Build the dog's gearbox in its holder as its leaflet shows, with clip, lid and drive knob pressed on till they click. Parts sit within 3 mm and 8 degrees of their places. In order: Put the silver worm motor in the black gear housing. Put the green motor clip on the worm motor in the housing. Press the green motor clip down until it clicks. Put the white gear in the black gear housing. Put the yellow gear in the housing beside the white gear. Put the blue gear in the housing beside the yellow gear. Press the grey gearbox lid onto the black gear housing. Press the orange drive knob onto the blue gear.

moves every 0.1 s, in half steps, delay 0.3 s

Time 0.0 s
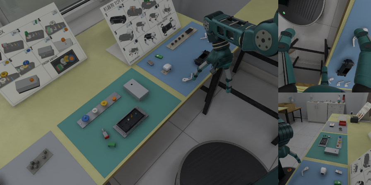C552 R568673400500600500451500587147t500416653i573542653m427542653e581589359

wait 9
R500498500500498500500
R497492505500488500500t500506500i495497500m505497500
R493486511500474500500t500512500i490494500m510494500
R488484520500454500500t500511500i490494500m510494500
R486486524500440500500t500509500i491495500m509495500
R487490523500446500500t500506500i491495500m509495500
R491496517500462500500t500505500i491495500m509495500
R496500508500482500500t500505500i491495500m509495500
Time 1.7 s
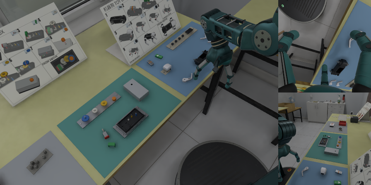C552 R567671402500600500435500576130t500426653i564537653m436537653e580589359

R498500501500494500500t500507500i491495500m509495500
Rt500508500i491495500m509495500
R502500499t500508500i490494500m510494500
Rt500508499i490494499m510494499
Rt500508500i490494495m510494495 B500500504
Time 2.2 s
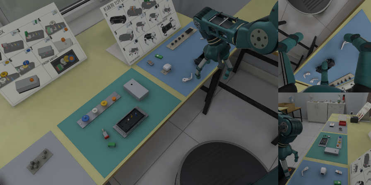C552 R565670406500600500416500554104t500436653i551529653m449529653e578588360

Rt500508500i490494490m510494490 B500500510
Rt500509500i489494485m511494485 B500500519
Rt500512494i490494488m510494488 B500500527
R497500500t500512490i497498493m503498493 B500500534
Rt500511487i497498498m503498498 B500500541
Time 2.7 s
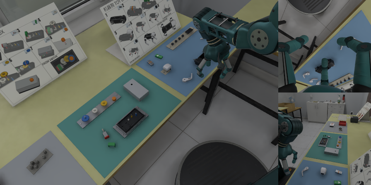C552 R564670405500600500415500553071t500448653i535520648m465520648e578588360

Rt500511489 B500500548
Rt500509497i493496497m507496497 B500500554
Rt500496504i499500500m501500500 B500500560
Rt500498500 B500500566
Rt500500496 B500500570
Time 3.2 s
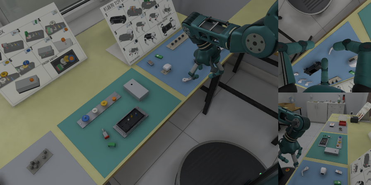C552 R554670400500600500409500542045t500467639i526515636m474515636e573588357

R499500498t500504495i501500500m499500500 B500500575
Rt500506497i492495496m508495496 B500500578
Rt500500499i501500500m499500500 B500500581
Rt500501500i502501501 B500500583
Rt500499500 B500500586
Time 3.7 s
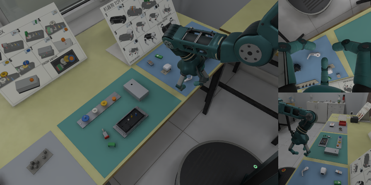C552 R536670387500600500402500519042t500469637i525514636m475514636e566588350

B500500586
B500500587
B500500586
B500500585
B500500583
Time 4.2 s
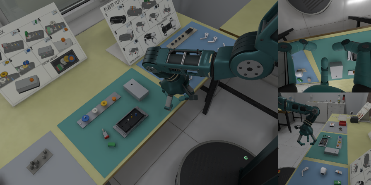C552 R521670367500600500400500491041t500471636i525514636m475514636e559588339

B500500581
B500500577
B500500572
B500500568
B500500563
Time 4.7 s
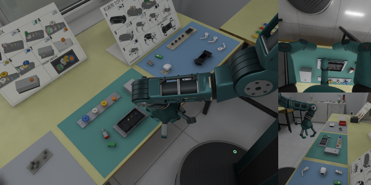C552 R511670342500600500408500461041t500471636i525514636m475515636e556588326

B500500557
B500500552
B500500545
B500500538
R500500503 B500500530
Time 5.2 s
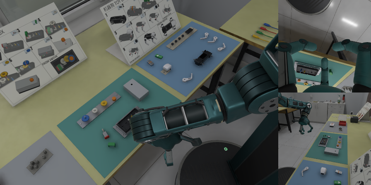C552 R510670317500600500422500438041t500471636i525514636m475515636e556588316

B500500523
B500500515
B500500507
B505500497
B516500484
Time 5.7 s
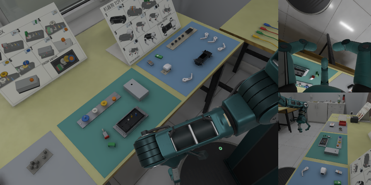C552 R511670306500600500431500428041t500471636i525514636m475515636e558588311

B531499469
R493502501 B544498455
R490504500 B554497446
B560497442
B561497441
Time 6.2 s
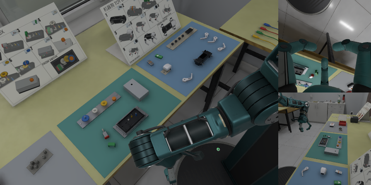C552 R506669307499600500429499430041t500471636i525514636m475515636e552588310

B559497442
B552497448
B543498458
B530499471
B515499486
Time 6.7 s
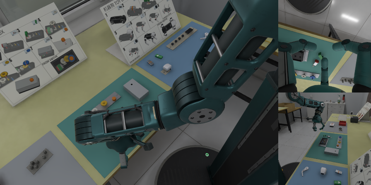C552 R476670318500600500417500444041t500471636i525514636m475515636e520588313

R506498498
hold
hold
hold
hold
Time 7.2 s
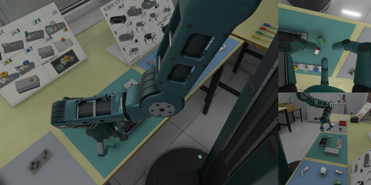C552 R460670328501600499411500454041t500471636i525514636m475515636e507588316

hold
hold
hold
hold
hold
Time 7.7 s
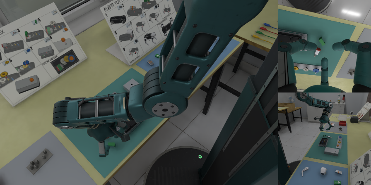C552 R461670327500600500411500454041t500471636i525514636m475515636e507588316

R499508498
R499522498
R500540500
R502552499
R502546499
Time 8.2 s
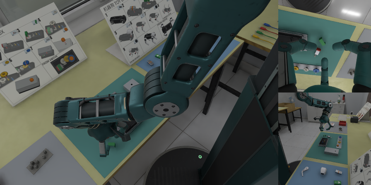C552 R461670327500600500411500454041t500471636i525514636m475515636e507588316

R500530500501500502500
R498514501
hold
R500500500
hold
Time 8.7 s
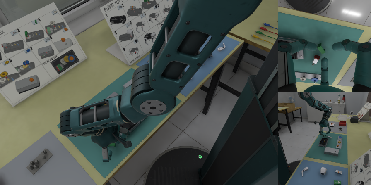C552 R462681327500600500411500454041t500471636i525514636m475515636e501586316

hold
R498502501
R497506500500502500500
R496512501
R498516501
R500516500
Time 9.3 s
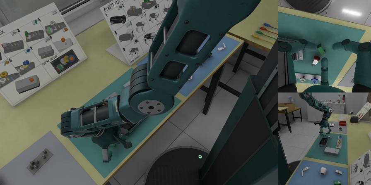C552 R461682327500600500411500454041t500471636i525514636m475515636e500586316

R502514499
hold
hold
R500500500
hold
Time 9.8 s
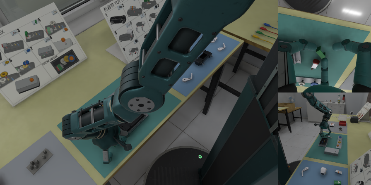C552 R461686327500600500411500455041t500471636i525514636m475515636e495584317

Rt500504500i498499500m502499500
Rt500506500i496498500m507496500
Rm504498500
Rt500503500i496498500m504498500
Rt500502500i496498500m504498500
Rt500502500i496498500
Rt500499499i499500499m501499499
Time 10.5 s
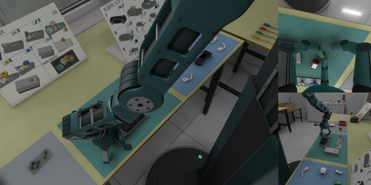C552 R461686327500600500411500455032t500476636i522513636m479512636e495584317

Rt500501498i498499498m503498497
Ri498499498
Rt500504499i497498499m504498498
hold
hold
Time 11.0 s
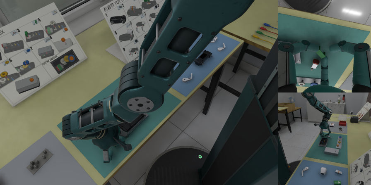C552 R461686327500600500411500455028t500476636i518511635m481511636e495584317

Rm504497498
hold
R499498498
R499496496
R500494487
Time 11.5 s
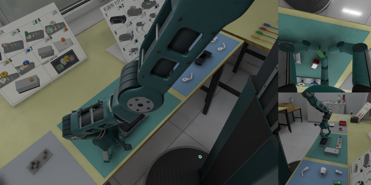C552 R461686327500600500411500455026t500477636i516509634m480511636e495584317

R501496479
R499498473
R498502471
R497504480
R498506488499500498500
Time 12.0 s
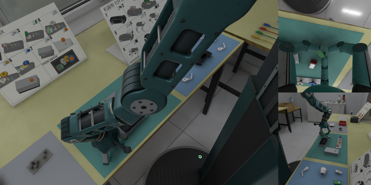C552 R461685325500600500411500455026t500477636i516509634m480511636e496585316

hold
hold
hold
Rt500501499m502498499
Rt500499500m500500501
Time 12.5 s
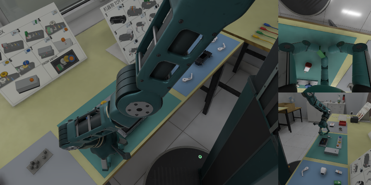C552 R461686320500600500411500455026t500477636i516509634m480511636e493583314

Ri501501500m499501500
Rt500498500i502501500m498501500
R500492500t500498500i503502500m497501499
R500484500t500497500i503502500m497502500
R500482500t500496500i506504501m496502500
R498482504500496500500t500497500i506503501
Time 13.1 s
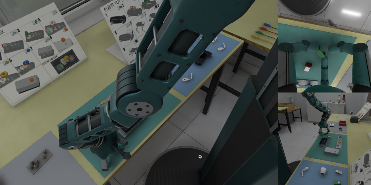C552 R461686320500600500411500455028t500475636i516509634m480512637e494584314

R497488518500482500500i505503502
R492496535500466500500
R484500557500444500500
R479502570500430500500
R481502569501432502500
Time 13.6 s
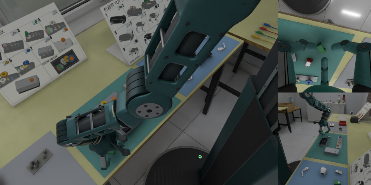C552 R460682322500600500413500450039t500471636i523513635m475514636e498586314

R484504557501442502500
R490504536503462500500
R495502517503482500500
hold
hold
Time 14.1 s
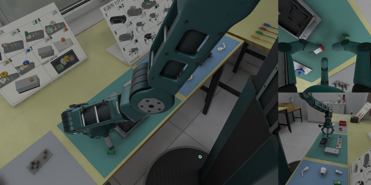C552 R456682337500600499451499413040t500471636i524514636m475514636e501586318

hold
R498508501t500502500i499499500m501499500
R497516500t500506498i494497497m506497497
R497520500t500502499i498499499m502499499
R500518500t500505498i494497497m506497497
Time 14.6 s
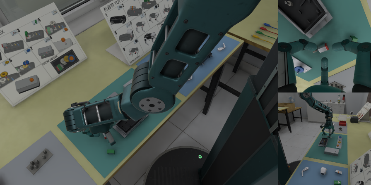C552 R455682340500600500458500409040t500471636i524514636m475514636e501586318

Rt500499502i501501502m499500502
R500502500t500501500i498499500m503499500
Rt500498501i503502502m498501502
Ri502501501
Rt500502501i499499501m501499501
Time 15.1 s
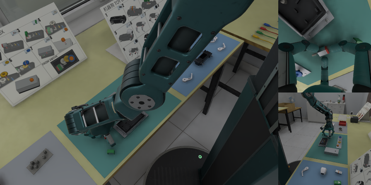C552 R455686340500600500458500409030t500476635i520511634m480512634e496585318

Rt500505501i496498501m504498501
Rt500505500
Rt500505500i496497500m505497500
Rt500504500i496498500
Rt500499500i498499499m502499499
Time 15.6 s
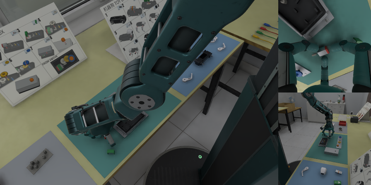C552 R455686340500600500458500409029t500477637i520512637m480511637e496585318

Rt500501498i497498497m504498497
Ri497498497m505497496
Rt500504498i496498498m505497497
hold
Ri498499500
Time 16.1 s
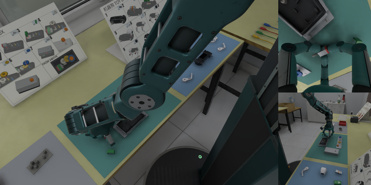C552 R455686340500600500458500409021t500479637i515509636m484509637e496585318

Rt500503498i500500501m503498498
hold
hold
R500490500500502500500i499499499
R503478500498504501500
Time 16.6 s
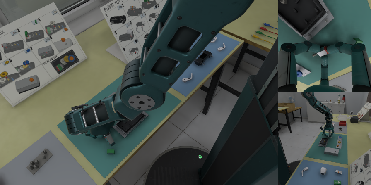C552 R455686340500600500458500409019t500480637i514508635m484509636e496585318

R511468504498518501500
R521464507497536502500
R530472512495558504500
R538488516494572502500i499499500m504497498
R541496519491580502500t500504498i499498499m504497498
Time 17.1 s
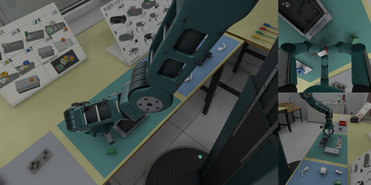C552 R455682340500600500453500412019t500480637i514508635m484509637e501586318

R542500520491584502500i499498499m504496498
R543500519490584500500i499498499m504496498
R542502518489580499500i499498499m504496497
R537502514490570500500i499498499m504496497
R530504512492558499500i499498500m504496497
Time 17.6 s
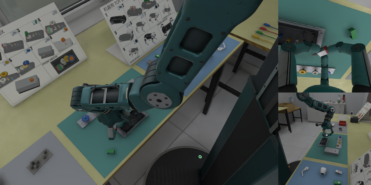C552 R465679344495600495409494458019t500480637i514508635m484509637e507588322

R519502508494536499500i499498500m504496497
R507502505497516500500i500499500m503496497
R501502502499504498500t500503498i501499500m503497498
R500500500i501499500m502497498
Ri501499500m502497498
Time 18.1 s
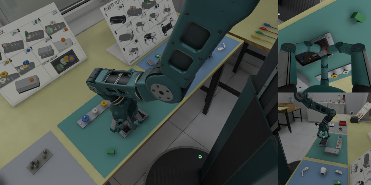C552 R473679347491599491401493515019t500480637i513508635m484509637e511589326

R502500499500500500500i500499500m502497498
R500500500502502499500i500499500m502497498
R500506500505510496500i500499500m502497498
R500510500505516493500i500499500m502497498
R500510500503514495500i500499500m502497498
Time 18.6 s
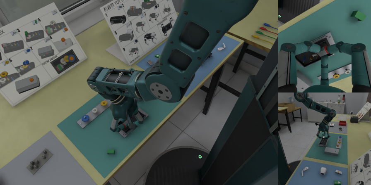C552 R474679347492599491402493517020t500480637i514508636m484509637e510588326

R498508501i500499500m502497498
R501506502502500499500i500498500m503497498
R504504502503500498500i500498500m503497498
R501504502510500490500i500498500m502497498
R499504498516500485500i500498500m502497498
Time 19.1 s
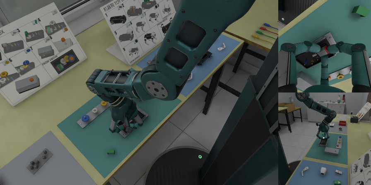C552 R474681348495600495403496526020t500480637i514508636m484509637e508588327

R499502498511500488500i500498499m503497497
Ri500498499m503496497
Ri501498500m503497498
Rt500502499i501499500m503497498
Ri501499500m503497498
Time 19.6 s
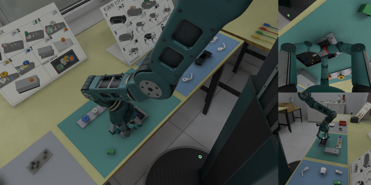C552 R474682348503600503403502525019t500480636i514508636m484509637e504587327

R500496500i500498500m503497498
R500492500i500498500m503497498
R498490501498500501500t500503498i500498500m503497498
R500492500497500502500i500498499m503497498
R500494500495500504500i500498499m503497498
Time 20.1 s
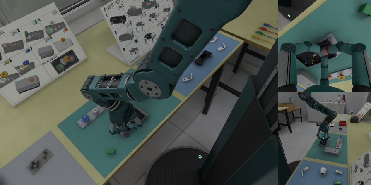C552 R474682348503600503403502525020t500480636i514508636m484509637e504587327

R500496500495500507500i500498499m503497498
Ri501498500m503497498
Ri501498500m503496498
Ri501498500m503496498
Ri500498500m503496498
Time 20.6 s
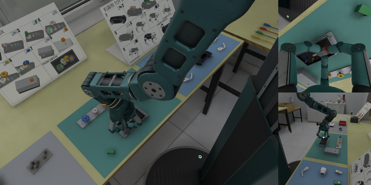C552 R474680348500600500403500525019t500480636i514508635m484509637e507587327

Ri500498500m503497498
R500504500i500498499m503497497
R500510500i500498499m503496497
R500510500i500498499m503496497
R500508500i501498500m503496498
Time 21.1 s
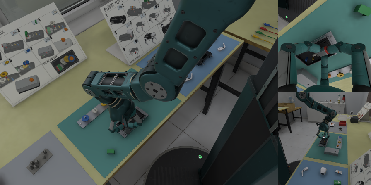C552 R474680348499600500403499525020t500480636i514508636m484509637e507588327

R500506503502500499500i501498500m503496497
R502504503503502495500i501498500m503496497
R501504502511500488500t500502499i501498500m503496498
R500506500516500485500i500498500m503496498
R500504500511500488500t500503499i500498500m504496497
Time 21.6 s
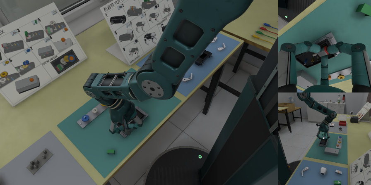C552 R474682348499600500403499525019t500480636i514508635m484509637e505587328

Ri500498501m504495497
R503504500502500499500i500498501m504495497
Ri500498501m504495496
Ri500498501m504495496
Ri500498501m504495496
